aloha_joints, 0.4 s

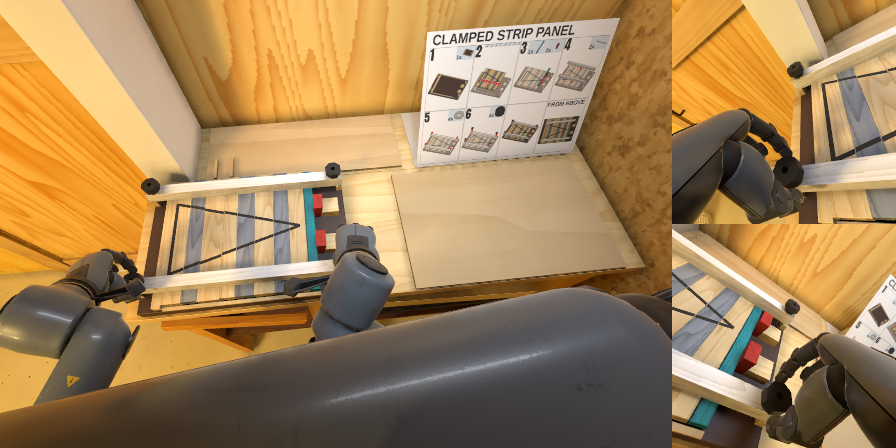R joints -22 21 -58 130 -42 -86 67, 317 -78 98, 1 0 -100, 96 -29 1, 21, tips 14 21 123, 26 73 125, 6 44 67, -13 41 59. L joints -38 39 -12 137 -3 -61 52, 356 326 96, 2 -2 -100, -94 -35 -1, 21, tips 17 -22 123, 26 -75 125, 6 -44 67, -13 -40 59. Torso joints 832. Base. Head -12 63. Camera 109 -14 677, 44 -9 -89, -21 -98 0
[-0.670, 0.676, -0.202, 2.396, -0.051, -1.069, 0.915, 0.21, 0.017, -0.022, 0.123, 0.026, -0.075, 0.125, 0.006, -0.044, 0.067, -0.013, -0.040, 0.059, -0.381, 0.362, -1.006, 2.270, -0.726, -1.503, 1.168, 0.22, 0.014, 0.021, 0.123, 0.026, 0.073, 0.125, 0.006, 0.044, 0.067, -0.013, 0.041, 0.059, 0.832, 0.000, 0.000, 0.000, -0.209, 1.102]

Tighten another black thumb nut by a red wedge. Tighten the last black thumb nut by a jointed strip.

[-0.449, 0.295, -0.331, 2.261, -0.500, -1.631, 1.386, 0.18, 0.017, -0.025, 0.123, 0.026, -0.070, 0.125, 0.006, -0.044, 0.075, -0.013, -0.040, 0.066, -0.266, 0.772, -0.929, 2.449, -0.194, -1.125, 0.712, 0.18, 0.017, 0.025, 0.123, 0.025, 0.069, 0.125, 0.006, 0.044, 0.075, -0.013, 0.041, 0.067, 0.832, 0.000, 0.000, 0.000, -0.211, 1.099]
